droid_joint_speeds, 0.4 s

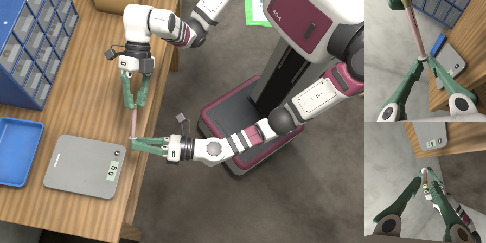R joints 43 2 109 34 -103 -67, 565 -70 966, 49 58 -65, -80 0 -60, 20. L joints 26 -5 63 -90 31 37, 614 5 893, 76 -64 0, -42 -49 -77, 11. Torso joints 681. Camera 683 283 1722, -23 -29 -93, -83 56 3

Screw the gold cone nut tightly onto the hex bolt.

[-0.01, 0.01, 0.01, 0.02, 0.03, -2.17, 0.80, 0.00, 0.00, 0.00, 0.00, 0.00, 0.00, 1.00, 0.000]
